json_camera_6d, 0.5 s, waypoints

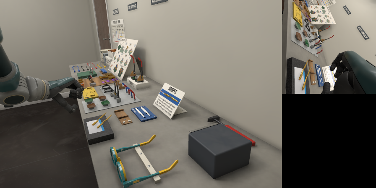R -212 33 672, 61 60 52, 10 -71 70, 18, tips 17 24 106, 17 70 108, 6 44 74, -10 41 66, -21 39 59. Base. Camera 382, -7 -93 -35
{"arm": {"position": [-0.212, 0.033, 0.672], "rotation": [-0.787, 0.372, 0.492, 0.102, -0.708, 0.699], "gripper": 0.018, "thumb": [0.017, 0.024, 0.106], "index": [0.017, 0.070, 0.108], "middle": [0.006, 0.044, 0.074], "ring": [-0.010, 0.041, 0.066], "little": [-0.021, 0.039, 0.059]}, "base": [0.000, 0.000, 0.000]}

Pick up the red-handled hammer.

{"arm": {"position": [-0.214, 0.030, 0.670], "rotation": [-0.771, 0.388, 0.505, 0.087, -0.721, 0.687], "gripper": 0.018, "thumb": [0.017, 0.023, 0.106], "index": [0.017, 0.070, 0.107], "middle": [0.007, 0.044, 0.073], "ring": [-0.010, 0.041, 0.065], "little": [-0.021, 0.039, 0.059]}, "base": [0.000, 0.000, 0.000]}
